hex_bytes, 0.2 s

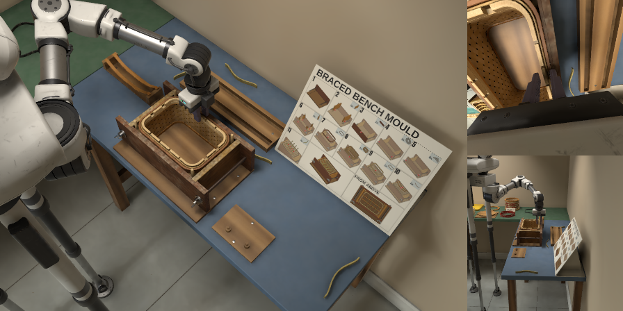R -100 1121 865, 0 100 0, 69 0 73, 20. Base. Camera 1264, 0 84 54, 100 1 0

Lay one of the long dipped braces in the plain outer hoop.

8997F970D800800800BE7800800800
